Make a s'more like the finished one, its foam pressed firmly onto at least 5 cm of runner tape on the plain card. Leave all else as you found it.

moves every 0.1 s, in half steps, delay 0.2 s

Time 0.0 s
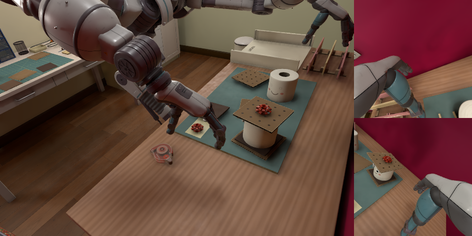C538 R502608366500600500593500463119t521486652i530630654m506630655e387513429 L642597481499600501407499537119t522514652i530370654m506370654e613581599

hold
B497498499
B488493497
B475487493
B462480490
B452475487
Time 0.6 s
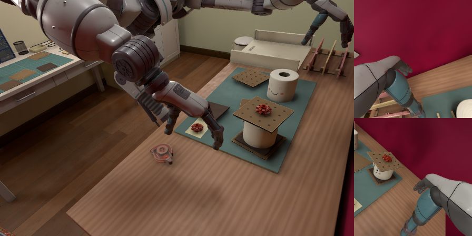C538 R499608366499600500593501462119t521486652i530630654m506630655e385513429 L640598480499600501407499538119t522514652i530370654m506370654e611581598

B445471485
B441469483
B440469483
B443471485
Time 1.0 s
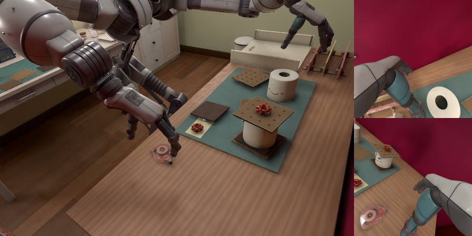C538 R473608362499600500591501459119t521486652i530630654m506630655e361513429 L618597472499600501409499541119t522514652i530370654m506370654e592581591

B449474486
B458478488
B469483491
B482490495
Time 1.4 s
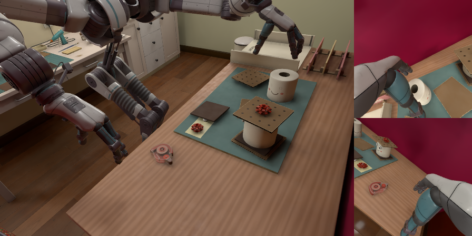C538 R437608360500600500589500455119t521486652i530630654m506630655e329513431 L587596463500600501410499544119t522514652i530370654m506370654e567581583

hold
hold
hold
hold
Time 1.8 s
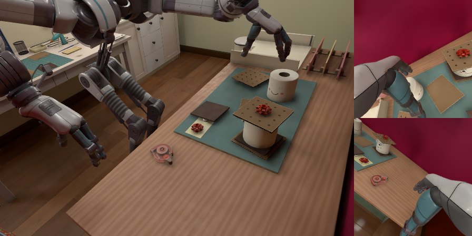C538 R423608359500600500589500454119t521486652i530630654m506630655e316513432 L574596459500600501411500546119t522514652i530370654m506370654e557581580

hold
hold
hold
hold
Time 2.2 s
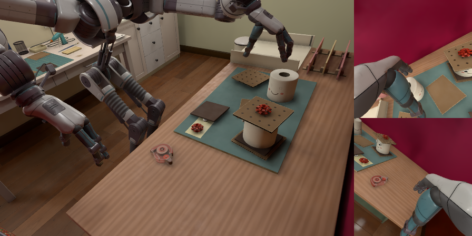C538 R425608359500600500589500454119t521486652i530630654m506630655e317513432 L576597459500600501411499546119t522514652i530370654m506370654e558581580

hold
Lt500503499i500496498m500499499
Lt499512495i500484492m500491495
Lt500522487i500479486m500483489
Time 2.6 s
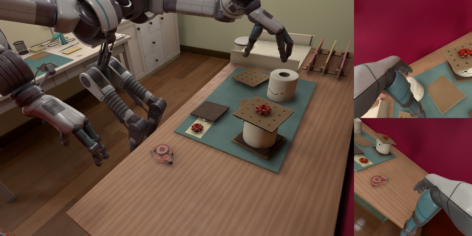C538 R425608359500600500589500454119t521486652i530630654m506630655e317513432 L576597459500600501411499546119t522514652i530370654m506370654e558581580

Lt500524483i500477481m500474481
Lt503518484i500484485m500483486
Lt499510490m500491491
Lt499504495i500497496m500495495
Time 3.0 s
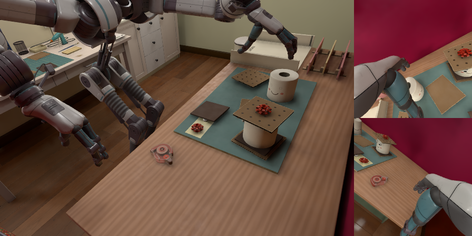C538 R424608359500600500589500454119t521486652i530630654m506630655e317513432 L576597459500600501411499546119t522538637i530346637m506347639e558581580

hold
Rt500501500i500499500m500499500
R509504506500496500500t500504501i500496501m500495500 L506500507i500499500
R521510513500490500500t500507501i500493501m500492500 L514500519
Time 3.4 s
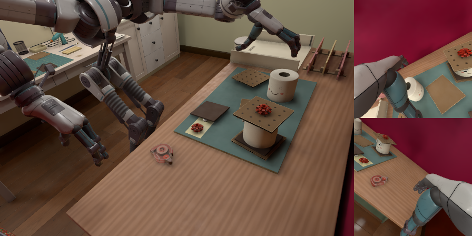C538 R424608359500600500589500454119t521486652i530629654m506630655e317513432 L576597459500600501411499546119t521544630i530341630m506340632e558581580

R544522524500478500500t500508501i500493501m500490500 L530500538
R565534537500466500500t500507500i500495500m500495500 L544500557
R584544547500456500500t500505500i500496500m500495500 L557502573e510502571
R593548553500452500500t500504500i500496500m500496500 L563502580e509500579
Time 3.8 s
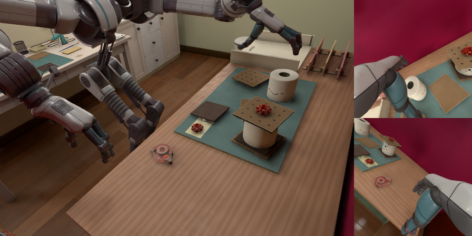C538 R430611362500600500593500463105t522495653i530621655m506621654e317516430 L579597464500600501411499546119t521544630i530340630m506340632e558581583

R598550557500450500500t500502500i500501500m500499500 L565500585e507500578
R598550557500448500500t500506501i500498500m500499500 L565500585e504502580
R596550556500448500500t500501500m500499500 L562500581
R597548555500450500500t500502500i500499500 L557500573
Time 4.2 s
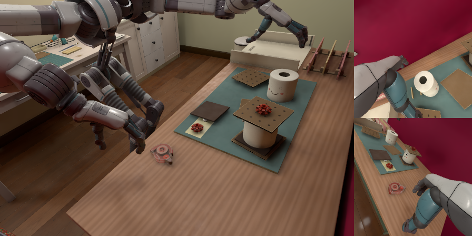C538 R448621373500600500600500496098t522500653i530619655m506617654e323531418 L592597480500600501411499546119t521544630i530340630m506340632e560582598

R591546552500454500500t500498500i500499500 L542500556
R586544548500456500500 L528500537
R565534535500466500500 L514500519
R543522526502478501500
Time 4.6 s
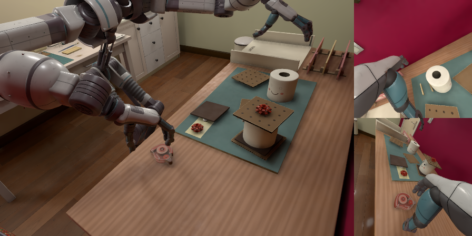C538 R467630384500600499595501530095t522501654i530616655m506616654e336551406 L602597494499600501411499546119t521544630i530340630m506340632e560583611

R519508512500490500500 L500500500
hold
hold
R500500500
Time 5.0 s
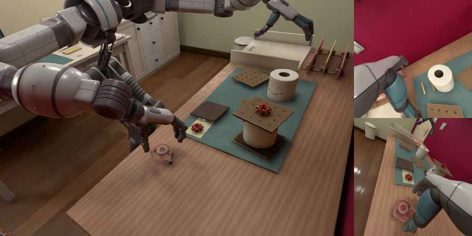C538 R475634388499600499590501543095t521500654i530616655m506616654e346563400 L603597495499600501411499546119t521544630i530340630m506340632e560583613

hold
hold
R498510504m500499500
R499520508t500503500i500497500m500495500
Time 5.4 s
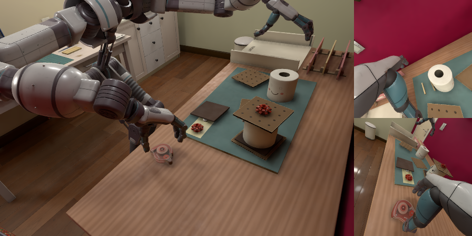C538 R475634388500600499590501543095t521500654i530616655m506616654e346563400 L603597495499600501411499546119t521544630i530340630m506340632e560583613

R497540512i500496500
R497552514t500503500m500495500
R495554511t500503500i500496500m500496500
R498542506t500503500
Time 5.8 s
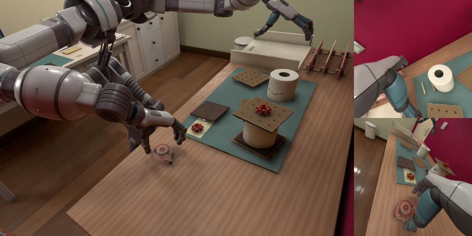C538 R475639390499600500590501543089t522503654i530613655m506612654e346563400 L603597495499600501411499546119t521544630i530340630m506340632e560583613

R499532502t500503500m500499500
R500524500t500500499i501500500m500499500
Rt500504500i500498500m500499500
R500516500t500508500i500494500m500497500
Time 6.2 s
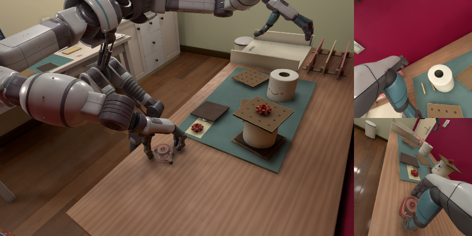C538 R474647391500600500590500543082t522505654i530609655m506608654e346565400 L603597495499600501411499546119t521544630i530340630m506340632e560583613

Rt500510500i500493500
R498516499t500509500i500494500m500498500
Rt500507500i500496500m500499500
Ri500495500m500495500
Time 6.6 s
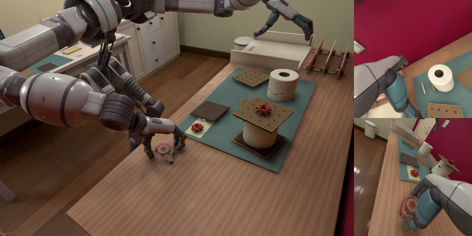C538 R475647391500600500590500543080t521507653i530608655m506607654e347565400 L603597495499600501411499546119t521544630i530340630m506340632e560583613

Rt501509500i500492500m500494500
Rt501510500m500494500
Rt501510500i500491500m500496500
Rt501510500i500491500m500496500
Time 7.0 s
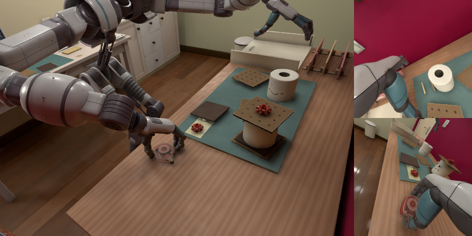C538 R474647391500600500590500543075t521509653i530607654m506603654e347565400 L603597495499600501411499546119t521544630i530340630m506340632e560583613

hold
Rt501510500i500491500m500496500
hold
R499510497
R499496497
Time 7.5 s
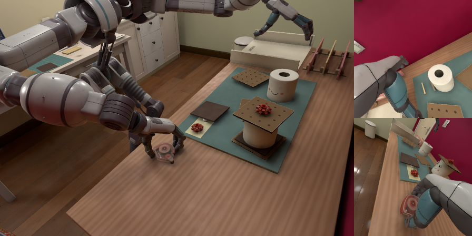C538 R474647391500600500590500543069t521512653i530604654m506600654e347565400 L603597495499600501411499546119t521544630i530340630m506340632e560583613

R498468499498492499500t500510500m500495500
R497430501491480494500
R500398504485466489500
R504384510479450489500
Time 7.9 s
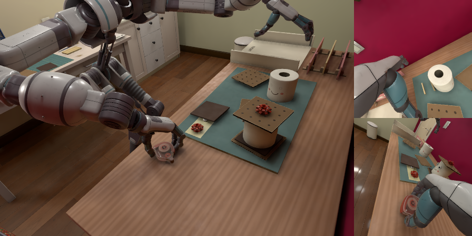C538 R474643391501600499589500546066t522514653i530600655m506600655e346564400 L603597495499600501411499546119t521544630i530340630m506340632e560583613

R520390519474440489500
R544412529470436490500
R568444541466434493500e576562473
R579476550463434496500
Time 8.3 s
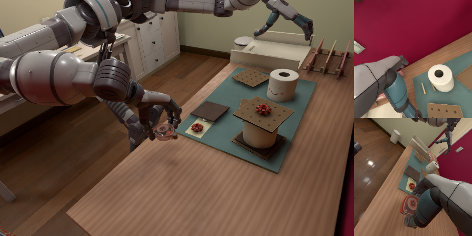C538 R477621393512598485568503573066t522514653i530600655m506600655e346562400 L603597495500600501411499546119t521544630i530340630m506340632e560583613

R586496554461436499500
R584510554459438500500
R581512550456438502500m500494499
R577514549453440504500
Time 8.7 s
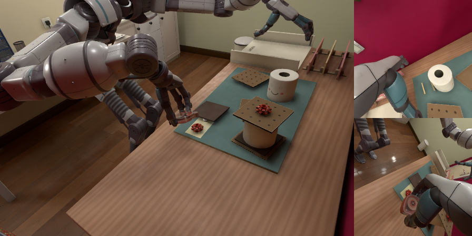C538 R493617402525592469530523593066t522514653i530600655m506600655e363575395 L603597495499600501411499546119t521544630i530340630m506340632e560583613

R577512551451444508500
R577514551450446512500
R577514549447448513500e627520507
R575514548445450514500
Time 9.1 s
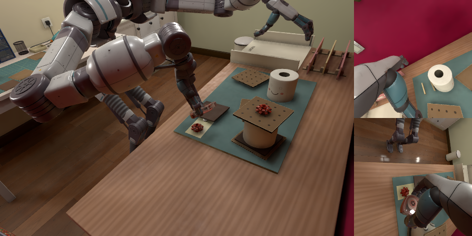C538 R507619410537582456496548587066t522513653i530600655m506600655e387586393 L603597495500600501411499546119t521544630i530340630m506340632e560583613

R575514548444452516500
R575516550442456520500
R579516550440460521500t499510499e633490528
R581518550437462522500e633454528
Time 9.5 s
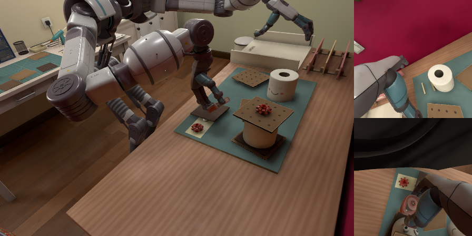C538 R524621419549565443460576552066t522514653i530600655m506600655e412590396 L603597495499600501411499546119t521544630i530340630m506340632e560583613

R581518550436466524500e636420532
R582516553436468526500e642400543
R585518552436472526500e653396565
R588518553435476527500e657412586
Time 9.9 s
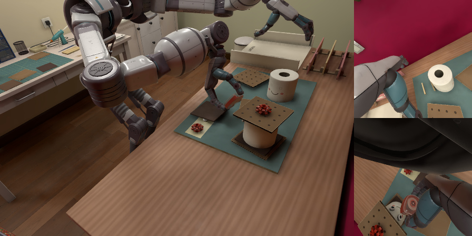C538 R539623427556549433442581510066t521514653i530600655m506600655e438582401 L603597495499600501411499546119t521544630i530340630m506340632e560583613

R591520552437480528500e650450603
R593522553441484528500e638482612
R590522550446488526500e628480621
R581520546453492520500e612472622
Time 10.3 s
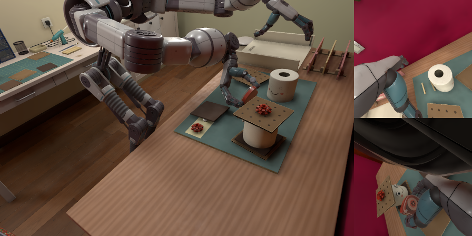C538 R559626439562526426429559462066t521514653i530600655m506600655e468566417 L603597495499600501411499546119t521544630i530340630m506340632e560583613

R568520539463494515500e591482611
R544522524479496509500e553496571
R520526510e523512533
R503526499
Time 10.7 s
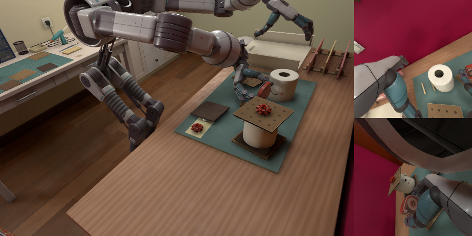C538 R574629447564511424426535443066t521514653i530600655m506600655e490562440 L603597495499600501411499546119t521544630i530340630m506340632e560583613

R497522497502500501500
hold
Rt495510499
hold
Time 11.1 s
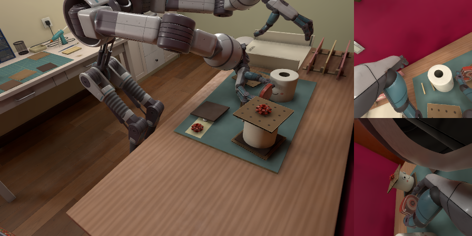C538 R575633448564510424426534442066t525513653i530600655m506599655e493564445 L602597495500600501411499546119t521544630i530340630m506340632e560583613

Rt493510499m501496499
hold
R499508497t492513499i500495500m501496499
R491510490t493519498i500491499m500494498
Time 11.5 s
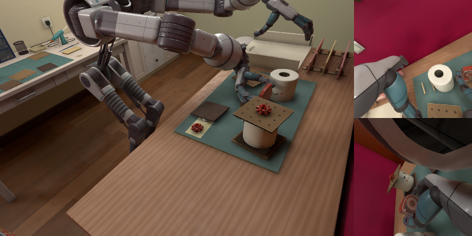C538 R575633448564510424426534442066t525513653i530600655m506598655e493564444 L603597495499600501411499546119t521544630i530340630m506340632e560583613

R483512482t493520498
R472512473
R466510471t492520498m500494499
R462510467
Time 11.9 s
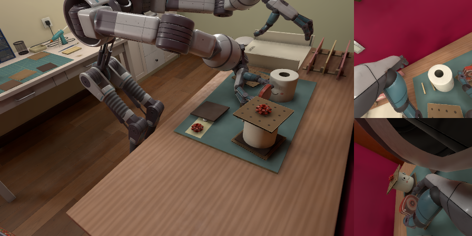C538 R573633446564510424426534442065t525512653i530599654m506598654e492564443 L603597495499600501411499546119t521544630i530340630m506340632e560583613

R462510465
R462510465
R462510465
R462510465t491520498
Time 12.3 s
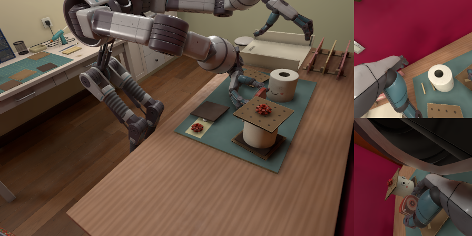C538 R566633440564510424426535442065t524512653i530598654m506597654e487563436 L603597495499600501411499546119t521544630i530340630m506340632e560583613

R463510468
R469504475
R479498483
R489498489
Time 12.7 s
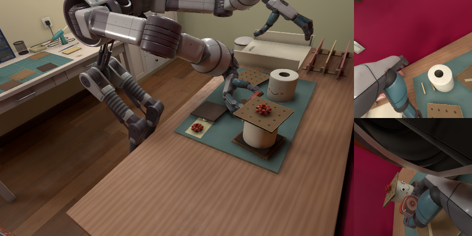C538 R559633435565510424426535442065t524512653i530598654m506598654e482561430 L603597495499600501411499546119t521544630i530340630m506340632e560583613

hold
R499504497
hold
Rt498519498
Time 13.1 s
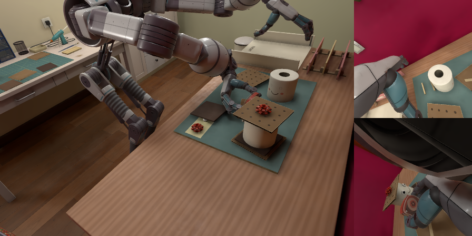C538 R557632433564511424426534442065t519513653i530598654m506599654e480560427 L603597495499600501411499546119t521544630i530340630m506340632e560583613

hold
hold
Rt499520498
R498500499t499517499i500494500
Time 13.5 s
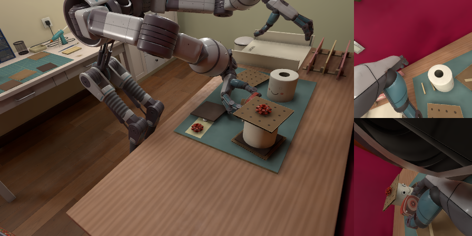C538 R557632433564511424426534442065t518513653i530598654m506599654e480560427 L603597495499600501411499546119t521544630i530340630m506340632e560583613

R498486499t499515499i500495500m500494499e500482500
R490472494507502499500t500514499i500496500e487470488
R466464482522504489500t501512500
R439466469540508482500
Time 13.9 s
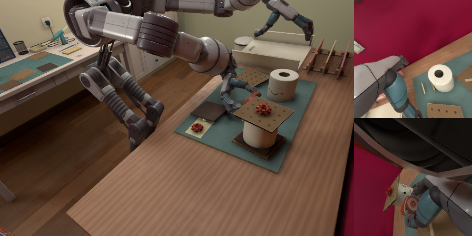C538 R557630433564511424426534442065t517513653i530599655m506600654e480559427 L603597495499600501411499546119t521544630i530340630m506340632e560583613

R422478459553510476500t502511500i500496500
R419486456561514473500t502511499m500494499
R424492458563518472500
R432494461565522473500e356508424
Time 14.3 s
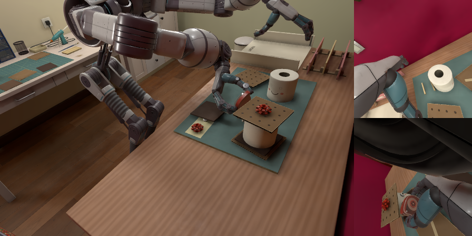C538 R545625427562524425429557459066t518513653i530599655m506600654e465554415 L603597495499600501411499546119t521544630i530340630m506340632e560583613

R435494465565526473500e359508438
R435494465563528474500t501510500i499496500e358512446
R436494465562532476500e362514457 Le502496501
R439498464561534477500e367518467
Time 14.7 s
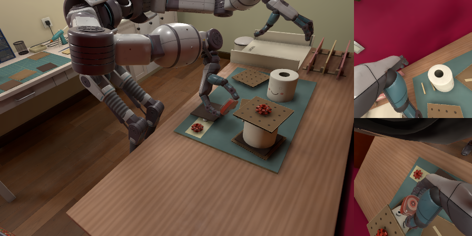C538 R531624420557544431439579501066t519513653i530600655m506600654e437555399 L603597495499600501411499546119t521544630i530340630m506340632e560583613

R445492465559538477500e372514476
R443496466558540479500e373514483
R442500468557544482500
R445492465556546484500
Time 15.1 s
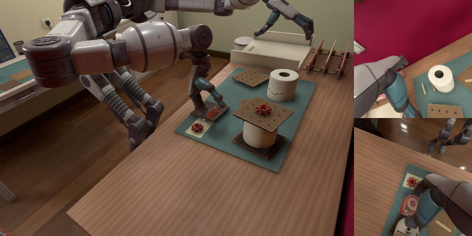C538 R521624414551560438455580541066t520513653i529600655m506600654e411558392 L603596495500600501411499546119t521544630i530340631m506340632e560581613

R443498466554548485500t502511499
R443498464551550486500
R443498464550554488500
R445498467549556492500
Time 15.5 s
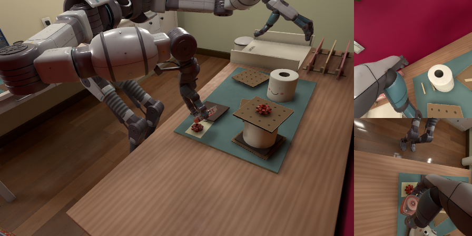C538 R508624408540578451487558581066t521513653i529600655m506600654e389561391 L603597495499600501411499546119t521544630i530340631m506340632e560582613

R443498464546558493500
R441500465543558496500
R440498462542560498500
R440500462539560501500t500510500
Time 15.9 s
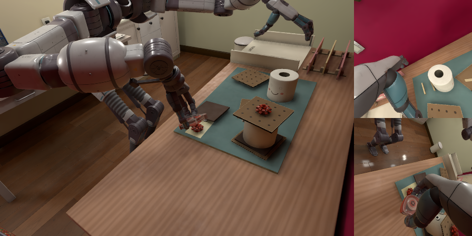C538 R496624402528590465524529593066t521513653i529600655m506600654e371563393 L603597495499600501411499546119t521544630i530340631m506340632e560582613

R438508462537562504500
R439522464534562505500
R443540466531564508500
R451558471528562511500
